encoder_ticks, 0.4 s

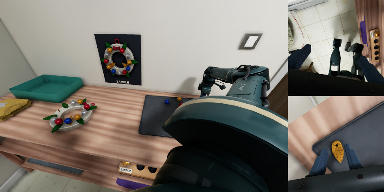R joints 68 100 -98 46 -66 72 108, 154 -793 53, 1 0 -100, -24 97 0, 39. L joints 140 49 -109 110 -53 99 -121, 362 206 346, 0 0 -100, 0 -100 0, 110. Torso joints 339. Base. Head -50 35. Camera 86 -68 504, 53 -63 -57, -77 -64 0
2826,3187,937,2571,1296,2869,3272,39,3644,2603,812,3299,1444,3169,667,110,339,0,0,2048,1478,2447

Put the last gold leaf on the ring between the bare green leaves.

2806,3147,841,2538,1395,2801,3241,39,3644,2603,812,3300,1444,3169,667,110,339,0,0,2048,1479,2447
